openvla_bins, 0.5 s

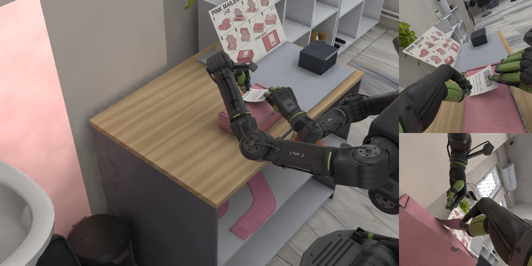R 236 -130 1745, -37 -28 89, -36 -84 -41, 0, tips 16 38 124, 17 50 125, 6 44 66, -10 42 59, -21 40 54. L 159 -156 1756, 25 70 67, -33 72 -61, 0, tips 15 -42 124, 24 -50 125, 6 -50 125, -10 -41 61, -21 -41 55. Base. Camera 1175, -1 -75 -66

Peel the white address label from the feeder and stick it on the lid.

128 128 128 128 128 128 1 128 128 128 128 128 128 128 128 128 128 128 128 128 128 128 140 146 166 129 128 128 0 128 128 128 128 128 128 128 128 128 128 128 128 128 128 128 128 128 128
